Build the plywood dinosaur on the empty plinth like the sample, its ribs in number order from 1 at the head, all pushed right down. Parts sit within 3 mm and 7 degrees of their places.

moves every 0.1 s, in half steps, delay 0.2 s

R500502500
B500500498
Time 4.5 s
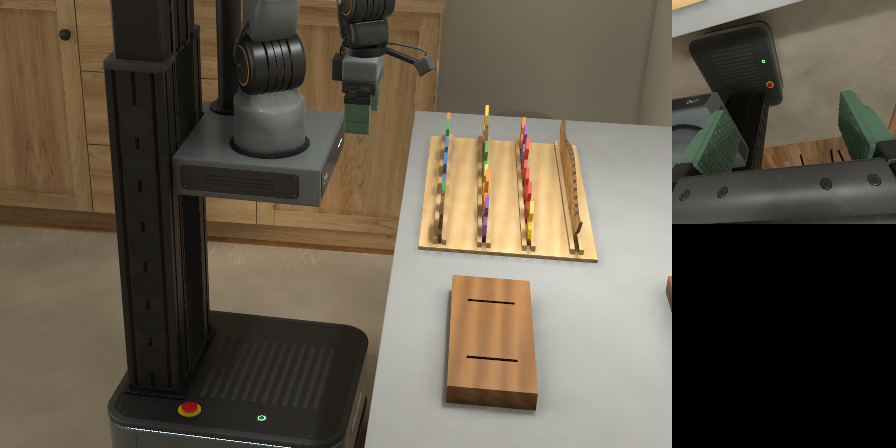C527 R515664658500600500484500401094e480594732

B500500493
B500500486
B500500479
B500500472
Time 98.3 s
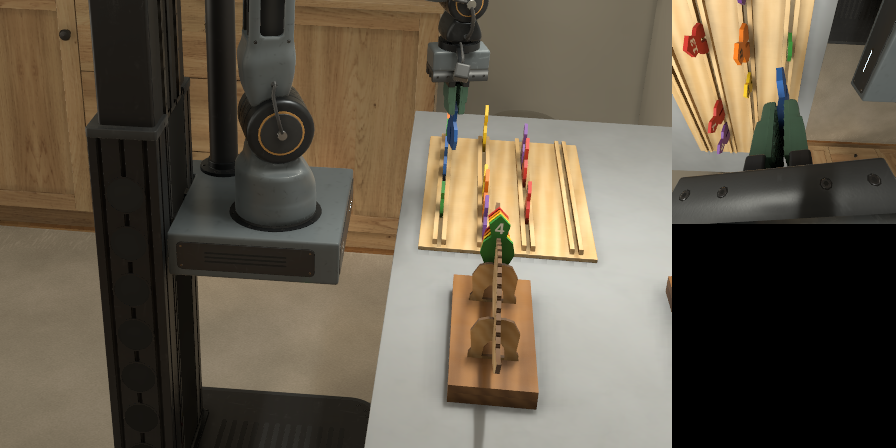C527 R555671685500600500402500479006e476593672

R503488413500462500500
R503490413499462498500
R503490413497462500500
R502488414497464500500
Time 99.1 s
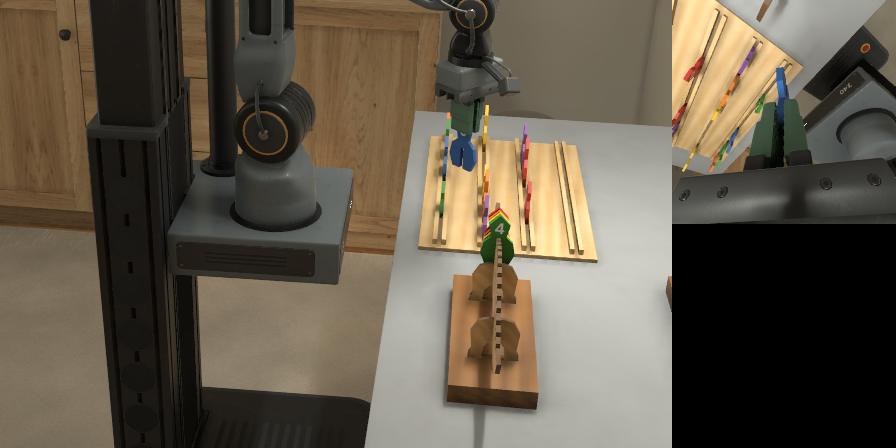C527 R555665649499600500429500430006e479593673

R504488410499464498500
R503488409497464500500
R503490409498464501500
R504494410498464501500
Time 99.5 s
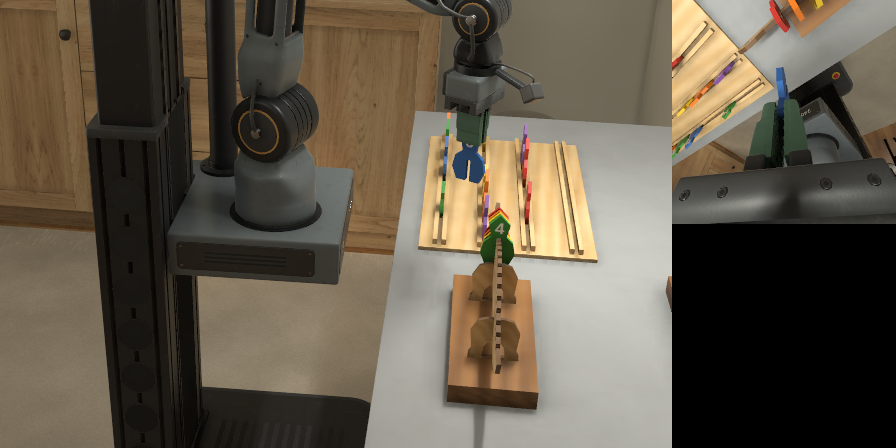C527 R556662629500600500451500413006e485593669

R503498419500464500500
R502502432499468498500
R503508446497474500500
R502512459498480501500
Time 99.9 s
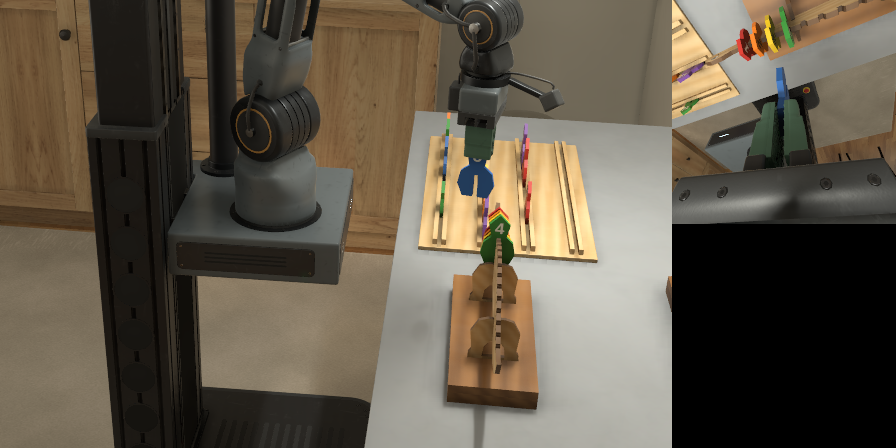C527 R556660613499600500473500404006e491594664

R501510477500488500500
hold
hold
R501502502
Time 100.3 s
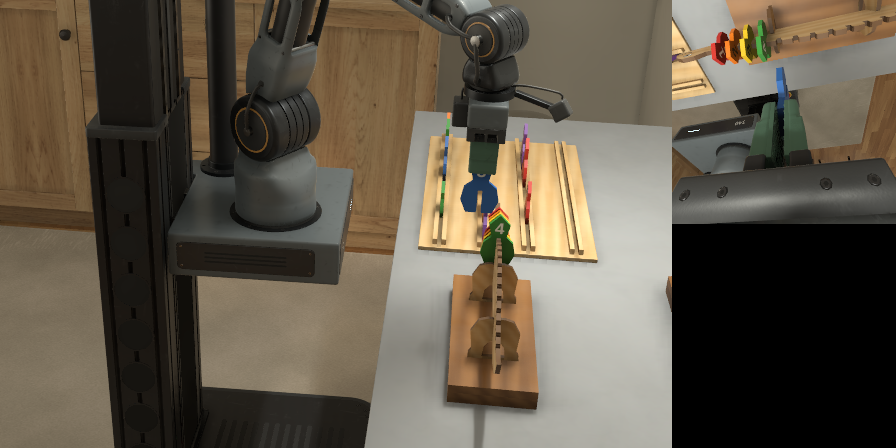C527 R556661604500600500488500401006e494595659

hold
hold
R513510498
R528520497
R538536497
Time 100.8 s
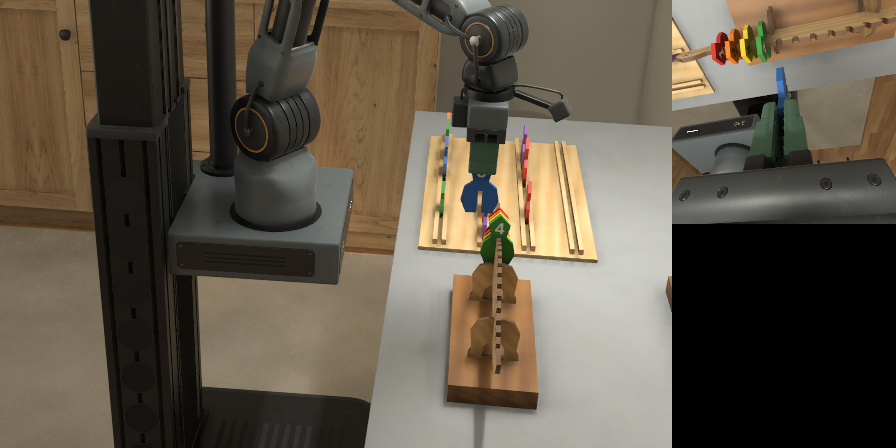C527 R556661604500600500488500401006e494595660

R536544496
R525546497501500502500
R512542499
R503538500
